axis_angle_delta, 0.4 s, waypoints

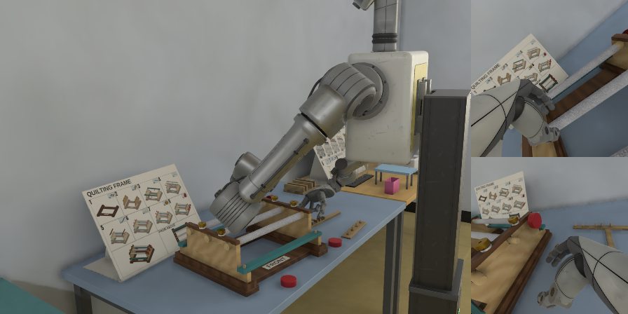R 398 -394 87, -3 72 -70, 97 -14 -19, 62, tips 12 12 134, 26 90 136, 7 90 136, -11 43 71. L 547 -6 181, 0 0 -100, -96 28 0, 36, tips 14 -25 134, 26 -77 135, 7 -77 135, -11 -43 71. Base. Camera -211 1291 739, 48 -85 -22, -87 -49 -3

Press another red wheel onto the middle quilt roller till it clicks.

right position: -7.2 1.5 -0.2; rotation: -0.84 -0.24 0.49 24.8; gripper: 6.2; thumb: 0.0 0.0 0.0; index: 0.0 0.0 0.0; middle: 0.0 0.0 0.0; ring: 0.0 0.0 0.0
left position: 0.0 0.1 0.0; thumb: 0.0 0.0 0.0; index: 0.0 0.0 -0.1; middle: 0.0 0.0 0.0; ring: 0.0 0.0 0.0
base: 0.0 0.0 0.0
